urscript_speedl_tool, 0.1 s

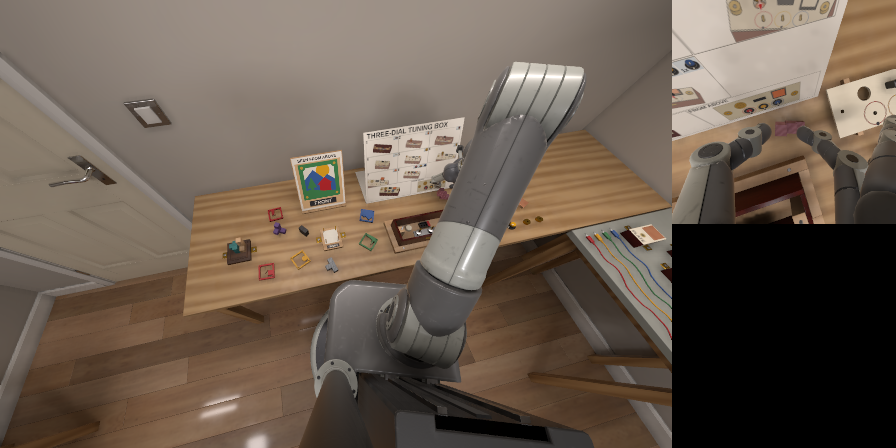R 468 752 605, 8 95 30, 99 -5 -13, 33, tips 0 -29 176, 30 125 157, 0 27 178, -30 124 157. Base. Camera 841, 0 87 48, 100 0 0

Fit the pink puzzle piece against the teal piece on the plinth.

speedl(in_tool([-0.025, -0.018, 0.058, 0.00, 0.00, 0.00]), a=5)
rq_move(191)
set_thumb([0.000, 0.000, 0.000])
set_index([0.000, 0.000, 0.000])
set_middle([0.000, 0.000, 0.000])
set_ring([0.000, 0.000, 0.000])
set_base([0.000, 0.000, 0.00])
